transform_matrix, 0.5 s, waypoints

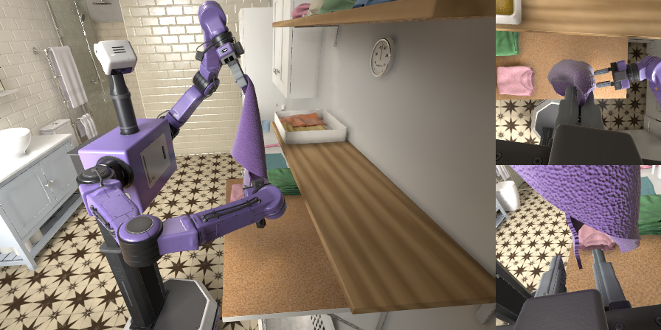R 499 -60 1143, -36 86 -36, 92 39 0, 34. L 469 38 1492, 42 -6 -91, 2 -100 7, 7. Base. Camera 597 -817 1647, -12 87 -47, 99 12 -3
right matrix: -0.139 0.921 -0.363 0.499 0.330 0.389 0.860 -0.060 0.934 0.000 -0.358 1.143; gripper: 0.034
left matrix: 0.908 0.020 0.419 0.469 0.049 -0.997 -0.058 0.038 0.417 0.074 -0.906 1.492; gripper: 0.007
base: 0.000 0.000 0.000

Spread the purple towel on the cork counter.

right matrix: -0.139 0.922 -0.361 0.486 0.330 0.387 0.861 -0.029 0.934 0.000 -0.358 1.130
left matrix: 0.907 0.021 0.420 0.469 0.050 -0.997 -0.059 0.038 0.417 0.074 -0.906 1.493; gripper: 0.004
